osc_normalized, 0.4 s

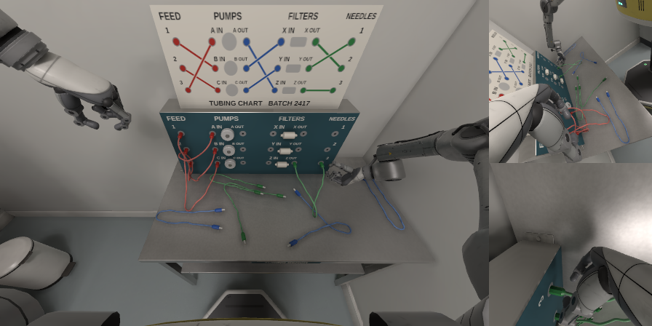R 669 -405 93, 54 84 -4, -8 0 -100, 18, tips 16 27 122, 18 75 123, 7 48 76, -11 44 68. L 464 324 467, 14 24 -96, -21 96 21, 16, tips 16 -28 122, 18 -74 123, 7 -47 80, -11 -43 72. Base. Head 0 46. Camera 136 0 688, 69 0 -72, 0 -100 0

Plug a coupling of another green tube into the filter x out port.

[-0.192, -0.100, 0.122, 0.000, 0.000, 0.000, 0.67, 0.000, 0.000, 0.000, 0.000, 0.000, 0.000, 0.001, -0.006, 0.012, 0.000, -0.002, 0.006, 0.173, -0.195, 0.044, 0.355, -0.375, -0.888, 0.68, 0.000, 0.000, 0.000, 0.000, 0.000, 0.000, 0.000, 0.000, 0.000, 0.000, 0.000, 0.000, 0.000, 0.000, 0.000, 0.000, 0.000]
